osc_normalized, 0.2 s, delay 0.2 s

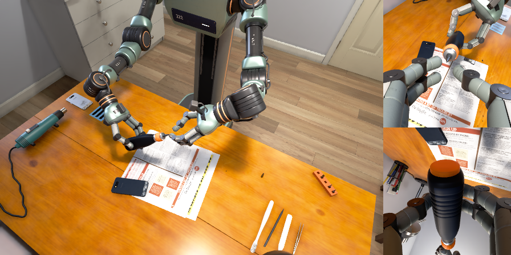R 717 124 136, 25 81 -53, -92 2 -40, 29, tips 0 -24 145, 12 22 146, -12 22 146. L 672 271 240, 37 -69 -62, -86 -50 5, 14, tips 0 16 145, 12 -15 147, -12 -15 147. Camera 1020 521 799, -54 -31 -78, -52 85 2

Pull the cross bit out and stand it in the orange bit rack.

[0.000, 0.000, 0.000, 0.000, 0.000, 0.000, 0.78, 0.000, 0.000, 0.000, 0.000, 0.000, 0.000, 0.000, 0.000, 0.000, 0.019, -0.072, -0.056, -0.010, 0.013, -0.012, 0.79, 0.000, 0.000, 0.000, 0.000, 0.000, 0.000, 0.000, 0.000, 0.000]
